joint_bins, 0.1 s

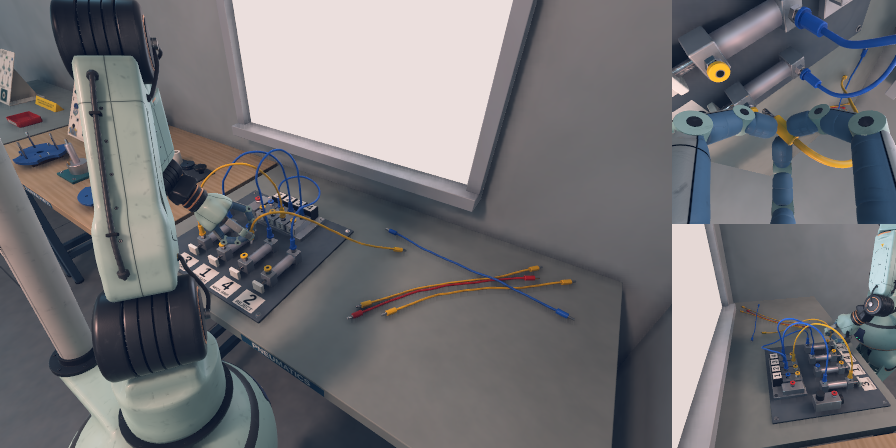R joints -56 27 123 -58 59 151, 330 208 129, 45 -52 -73, 47 -55 69, 12, tips 0 -15 130, 12 5 132, -12 5 132. Torso joints 303. Base. Camera -120 -369 693, 65 46 -60, 57 -82 -1

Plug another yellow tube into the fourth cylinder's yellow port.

124 135 123 129 131 131 0 128 128 128 128 128 128 128 128 128 128 128 128 128
